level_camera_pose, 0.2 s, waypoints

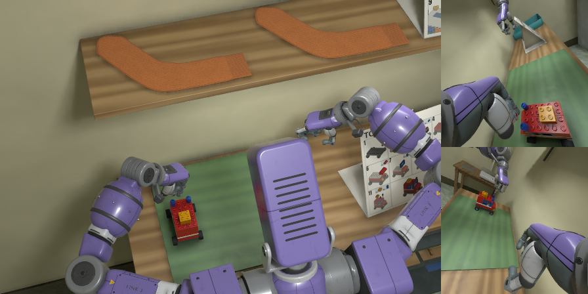R 281 1349 1008, 0 100 0, -97 0 24, 25, tips 16 19 106, 16 74 108, 6 43 74, -10 40 66. L -123 1412 870, 0 100 0, -76 -1 -65, 0, tips 21 -44 80, 17 -48 124, 6 -44 74, -10 -40 66. Base. Camera 2361, 0 81 59, 100 0 0
R570837502500600500403500524025t500500500i500500500m500500500r500500500 L469853468500600500424499435000t500500500i500500500m500500500r500500500 B500500500

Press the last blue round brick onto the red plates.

Rt501500500m500501499 L476853469500600500430500429000
